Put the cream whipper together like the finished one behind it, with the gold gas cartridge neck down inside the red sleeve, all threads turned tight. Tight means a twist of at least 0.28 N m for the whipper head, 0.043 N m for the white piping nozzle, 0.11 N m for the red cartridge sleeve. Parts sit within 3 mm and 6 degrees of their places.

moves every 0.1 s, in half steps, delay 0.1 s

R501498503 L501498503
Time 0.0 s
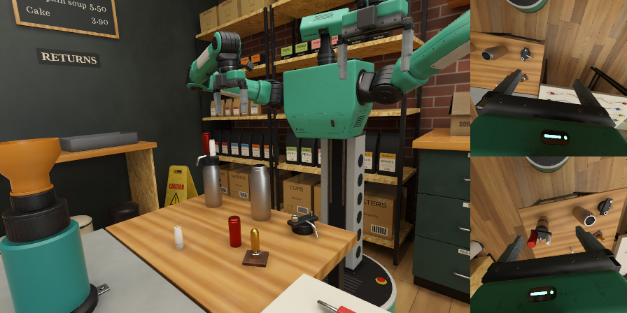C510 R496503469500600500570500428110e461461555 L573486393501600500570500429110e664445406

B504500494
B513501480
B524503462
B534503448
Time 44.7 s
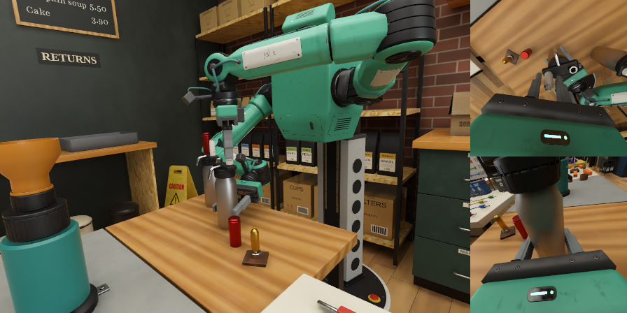C510 R488568419446526420417500555060e475545545 L494530416500600500479500598029e579467380

L501498503500376500500
L499496502500374500500e496486505
L501498503500374500500
L501496503500374500500e496486505
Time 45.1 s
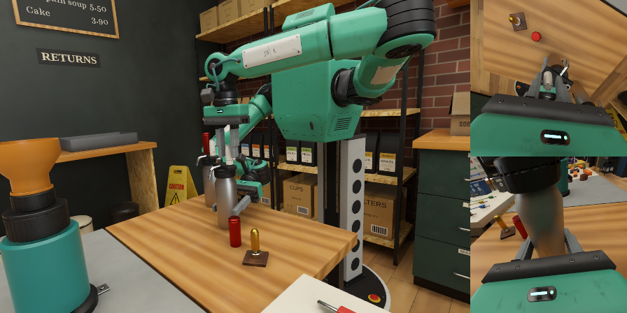C510 R488568419446526420417500555060e475545545 L494530416500600500411500545029e579464380

L500498504500376500500
L501498503500374500500e493488506
L501498503502376501500e496488505
L501498503502376501500
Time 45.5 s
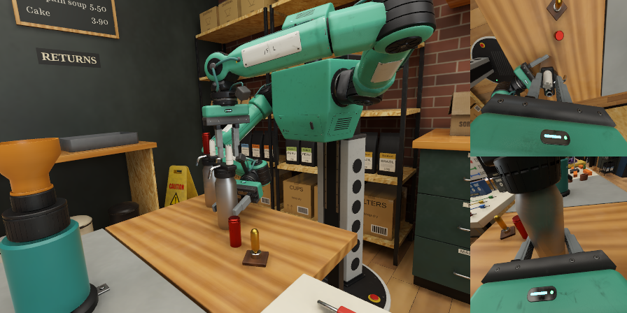C510 R488568419446526420417500555060e475545545 L494530416500600500410500457029e579462381

L500496504502374501500e495484506
L501498503501374498500
L501498503501376498500e492484507
L501500503500376500500
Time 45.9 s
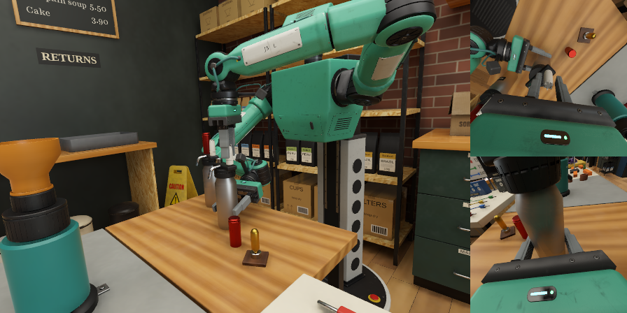C510 R488568419446526420417500555060e475545545 L494530416500600500477500403029e579458382

L501498503500376500500e497480507
L501496503500374500500
L501496503500374500500e496478509
L500498504502384501471
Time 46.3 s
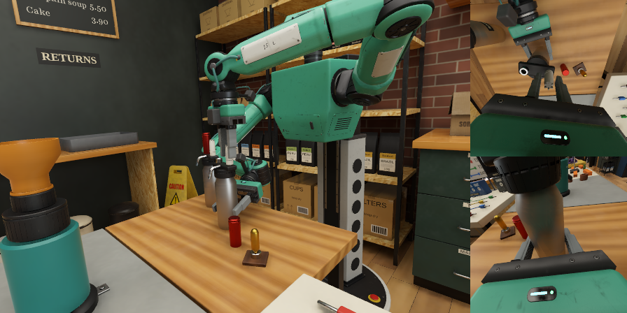C510 R488568419446526420417500555060e475545545 L494530415500600500562500422029e579454383

L501498503500426500500
L501498503500470500500
hold
L501498503500508500500
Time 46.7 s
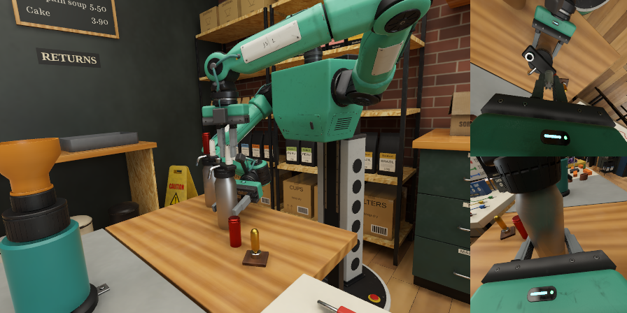C510 R488568419446526420417500555060e475545545 L494530416500600500594500466017e578452384

L500498504500550500500e496508498
L500498504500596500500
L501498503499620502500e496522494
L501498503499626502500
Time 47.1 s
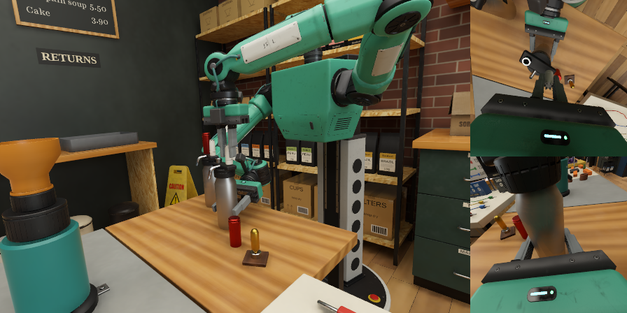C510 R488568419446526420417500555060e475545545 L494530416500600500578500437017e578453384

L501498503497626501500e495518496
L501498503497626501500
L499498502497624501500e497514497
L500498500497624501500
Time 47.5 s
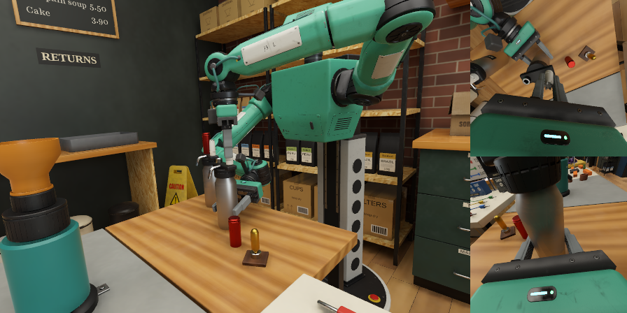C510 R488568419446526420417500555060e475545545 L494530416500600501498501400017e579458382

L502498501497626501500e495516498
L502498501497624501500
L500498500497626503500e496512498
L499498502497626503500
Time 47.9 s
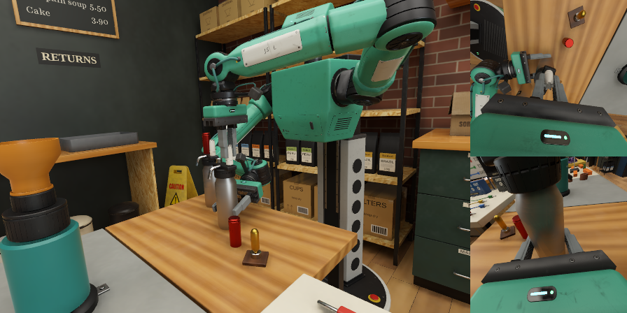C510 R488568419446526420417499555060e475545545 L494530416501600501421501439017e579461381

L499498502497626503500
L499498502497626503500e496512498
L500498500497624503500
L499498502497624503500e499512497
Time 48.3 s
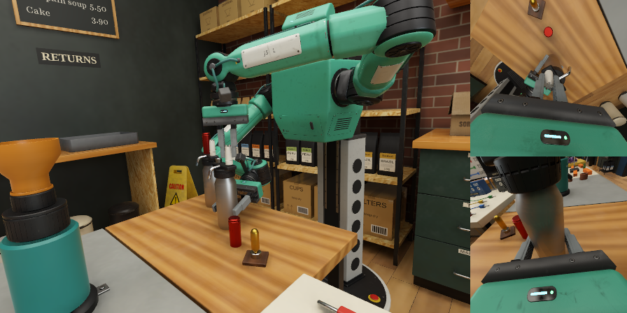C510 R488568419446526420417500556060e475545545 L494530416501600501403501524017e579464380

L497498501498626504500
L499498502499626502500e496514498
L499498502499624502500
L499498502498616504500e498508499
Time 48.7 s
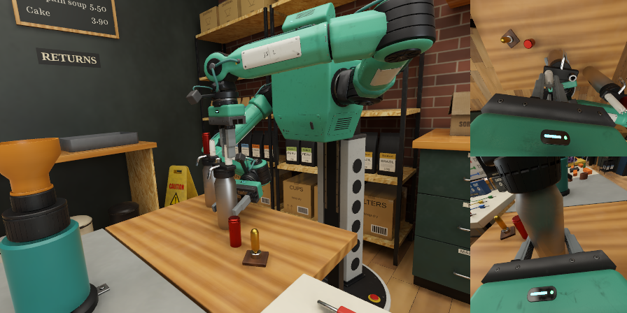C510 R488568419446527420417500556060e475545545 L494530416501600500458500591017e579467380

L499500502498576504500
L499498502499530502500
hold
hold
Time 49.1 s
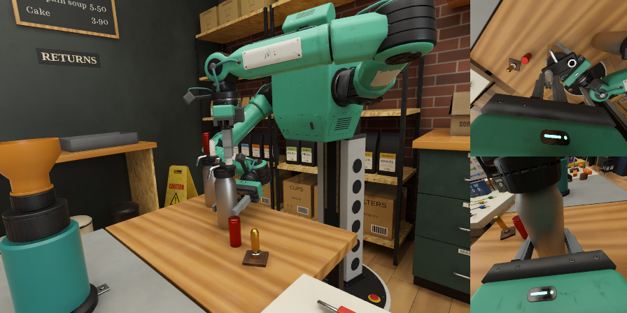C510 R488568419446526420417500556060e475545545 L494530416501600501513499599017e579468379

L499498502497500501512
hold
hold
L500498504
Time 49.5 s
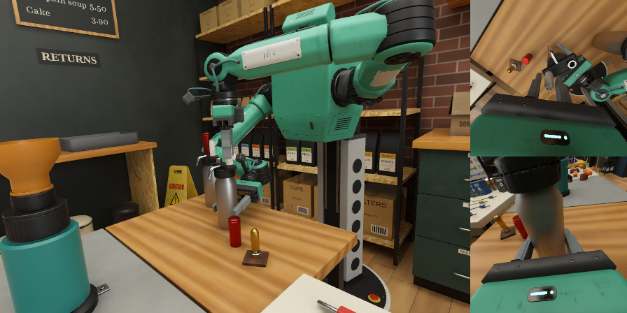C510 R488568419446526420417500555060e475545545 L494530415500600500513500599029e579468379

L500498504500490500500
L501498503500450500500
L501498503502404501500e499492502
L501498503502380501500
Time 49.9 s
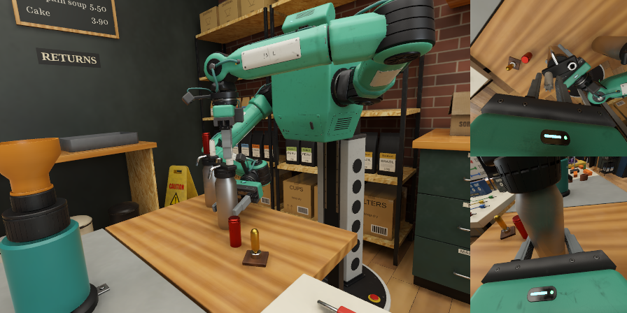C510 R488568419446526420417500555060e475545545 L494530416500600500499500600029e579468379

L501498503500376500500e496486505
L501498503500374500500
L501496503500374500500
L503498503501374498500e496486505
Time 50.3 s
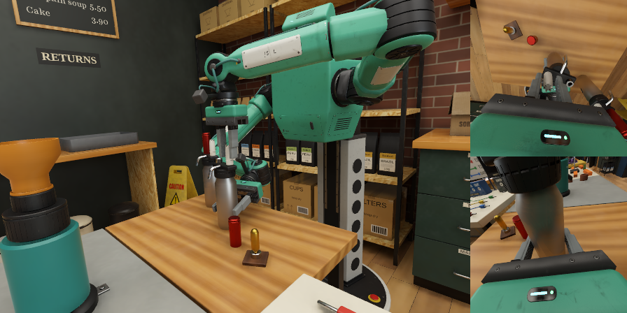C510 R488568419446526420417500555060e475545545 L494530416500600500423500563029e579465380

L501498503501376498500
L498498504500376500500
L500498504500376500500e496488505
L501498503500374500500
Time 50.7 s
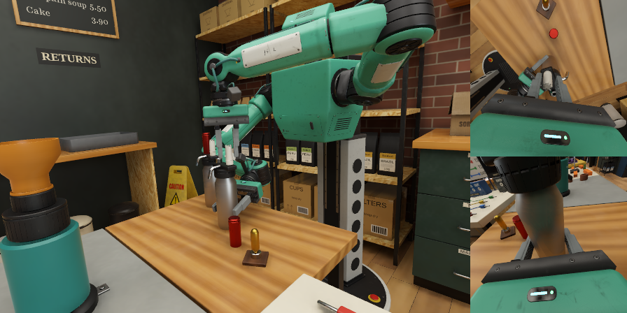C510 R488568419447526419417500555060e475545545 L494530416500600500402500480029e579463381

L501496503500376500500e495482506
L500498504500374500500
L501498503500374500500e496488505
L501498503500374500500e495486506
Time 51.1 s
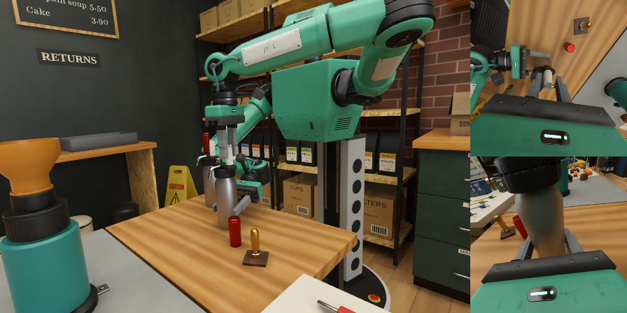C510 R488568419447526420417500555060e475545545 L494530416500600500456500410029e579459382

L501496503502374501500
L500498504502376501500e495484506
L501498503500376500500
L501498503500374500500e491482509
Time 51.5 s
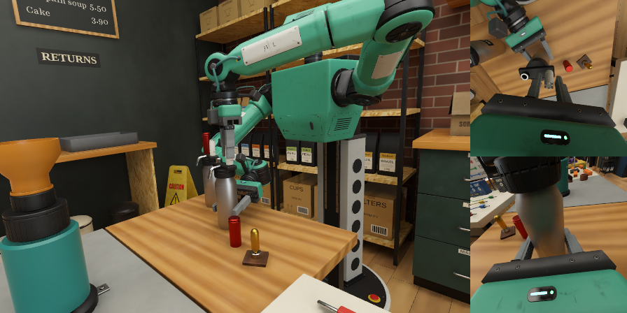C510 R488568419446526420417500555060e475545545 L494530416500600500542500409029e579456383

L503498503502384501471
L501496503502424501500
L501498503e494494504
hold
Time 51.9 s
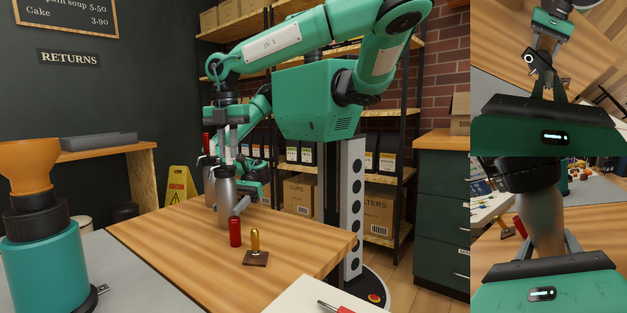C510 R488568419446526420417500555060e475545545 L494530416500600500593500464017e579453384

L500498504500508500500
L501498503500550500500
L501500503500596500500e498520495
L501500503500620500500
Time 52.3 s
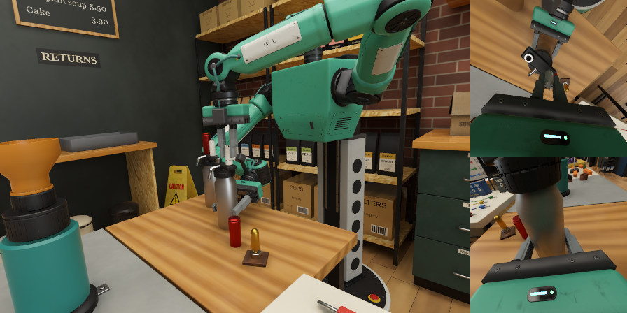C510 R488568419447526420417500555060e475545545 L494530416500600500589500454017e579453384

L501498503497624501500e495520496
L499498502497624501500
L501498503497626501500e495518496
L501498503497626501500
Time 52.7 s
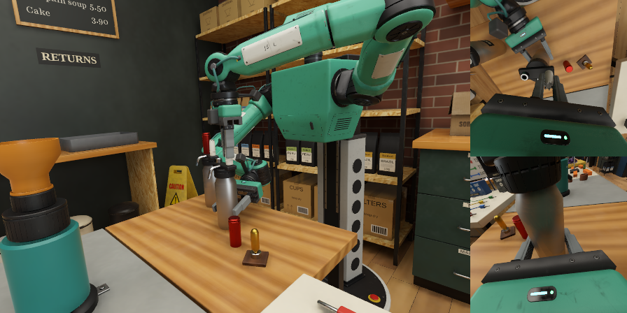C510 R488568419446526420417500555060e475545545 L494530416500600501521501402017e579457382

L502498501497626501500e497514497
L500498500497626501500
L499498502497626501500e495514498
L499498502497624503500
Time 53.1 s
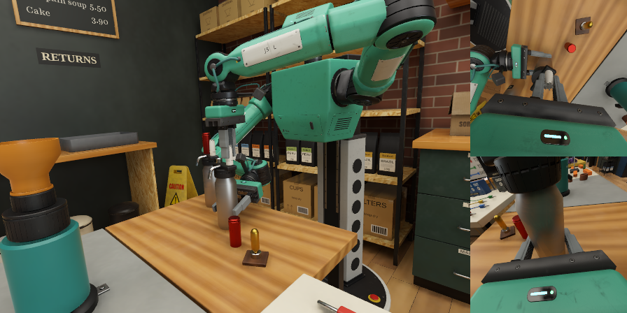C510 R488568419446526420417500556060e475545545 L494530416501600501437501423017e579461381

L499498502497624503500e496512498
L500500500497626503500
L499500502497626503500e496512498
L499500502498624504500
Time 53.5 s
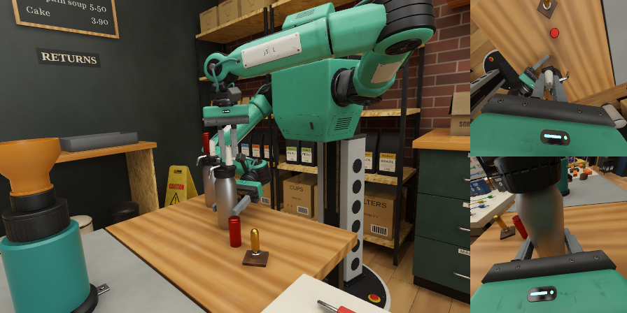C510 R488568419446526420417500556060e475545545 L494530416501600501400501502017e579463380

L499500502499626502500e496514498
L499500502499626502500
L499500502498624504500e498510499
L499500502498626504500
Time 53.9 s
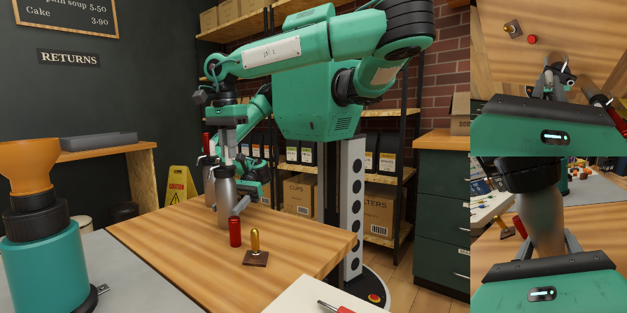C510 R488568419446526420417500556060e475545545 L494530416501600501438500579017e579466380

L499500502499618502500
L499500502499576502500e496506500
hold
hold
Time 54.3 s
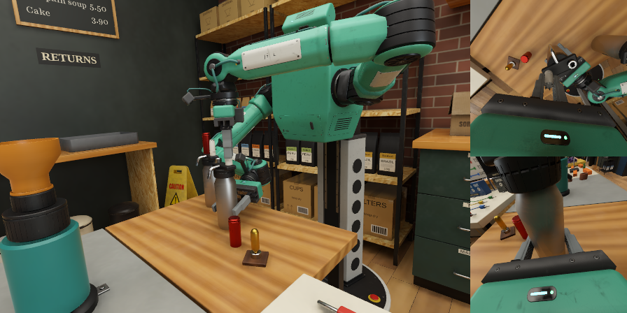C510 R488568419446526420417500556060e475545545 L494530416501600501510499599017e579468379

L499500502497500501500
L499500502497500501512
hold
hold
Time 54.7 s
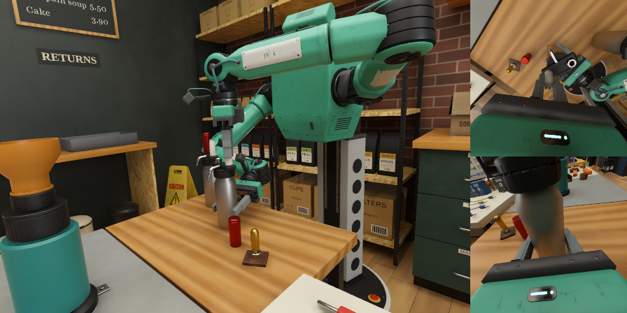C510 R488568419446526420417500556060e475545545 L494530416501600501513499599018e579468379

hold
L501496503499490502500
L501496503500450500500
L501498503500404500500
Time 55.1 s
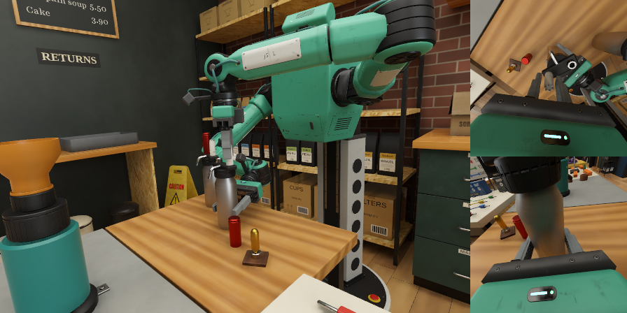C510 R488568419446526420417500555060e475545545 L494530416500600500511500599029e579468379

L500498504500380500500e497490503
L500498504500376500500
L501496503500376500500e496486505
L501498503500374500500
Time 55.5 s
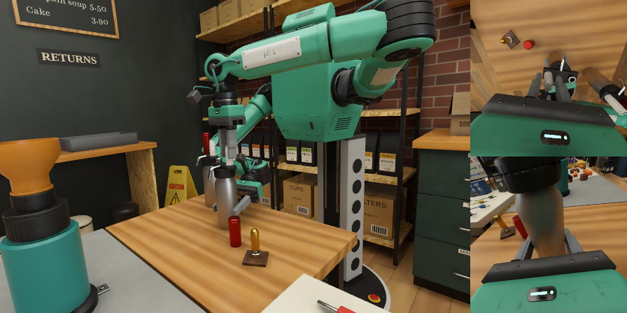C510 R488568419446526420417500555060e475545545 L494530416500600500439500579029e579466380

L501498503500374500500e498486504
L501498503502376501500
L501498503502376501500e496486505
L501498503500374500500
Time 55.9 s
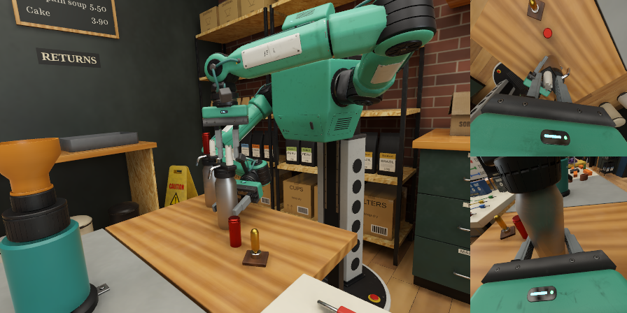C510 R488568419446526420417500555060e475545545 L494530416500600500400500501029e579463380

L500496504500376500500e493488506
L500498504500374500500
L501498503500374500500e495484506
L501498503503374499500
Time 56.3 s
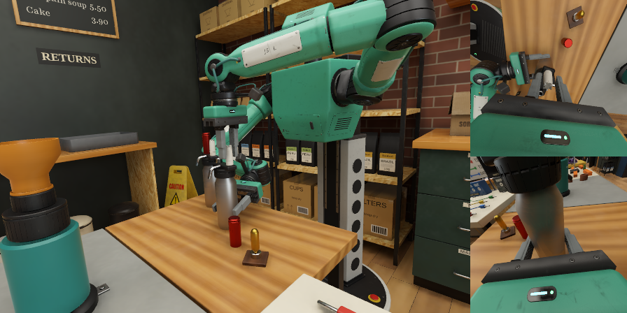C510 R488568419446526420417500555060e475545545 L494530416500600500437499423029e579461381

L501498503503374499500e495484506
L501498503500376500500
L501496503500376500500e494482508
L501498503500374500500
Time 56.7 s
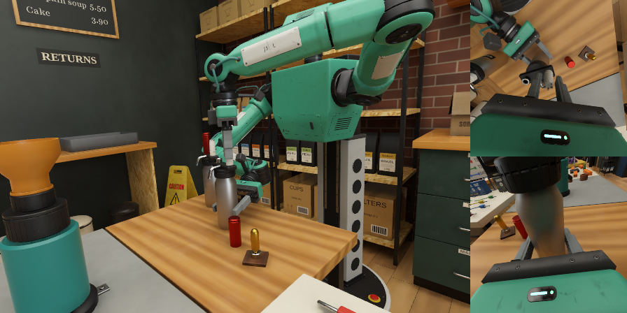C510 R488568419446526420417500555060e475545545 L494530416500600500521500402029e579457382

L501498503500374500500e494482508
L503498503500374500500
L501496503502374501500e493478510
L501498503502376501500
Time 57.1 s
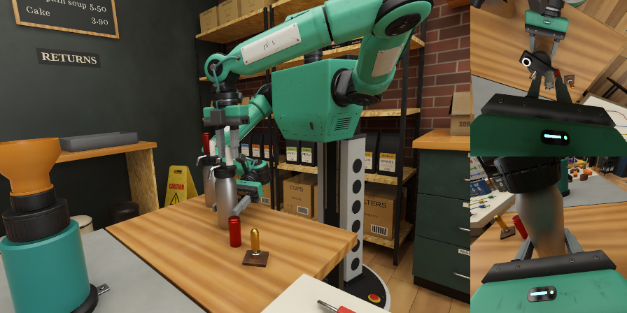C510 R488568419446526420417500555060e475545545 L494530416500600500590500456029e578453384

L501498503500376500500
L500498504500382500471e492480512
L501498503500424500500
L501496503500470500500
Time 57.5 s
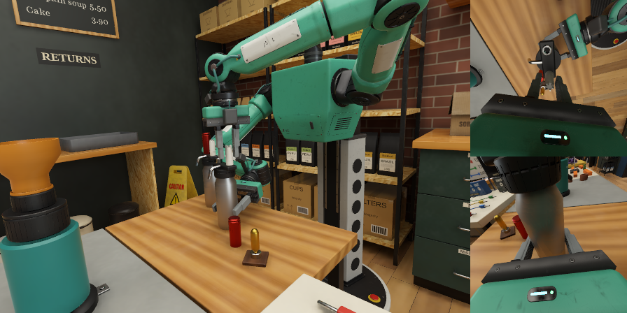C510 R488568419446526420417500555060e475545545 L494530416500600500591500541025e578449386

hold
L501498503500510500500
L500498504499552502500
L501498503499596502500e497520492
